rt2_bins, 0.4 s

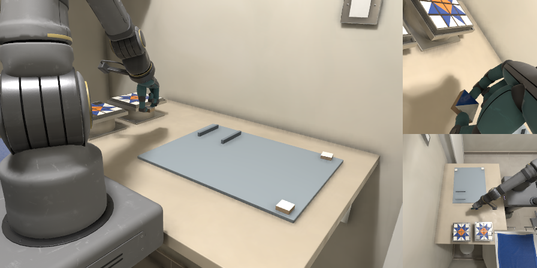R 440 219 83, -1 0 -100, 96 29 -1, 12, tips 14 22 91, 14 56 92, 5 37 53. Base. Camera -129 -400 346, 74 57 -36, 62 -78 3

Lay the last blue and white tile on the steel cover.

0 94 196 130 128 126 102 255 128 128 128 128 128 128 128 128 128 128 128 128
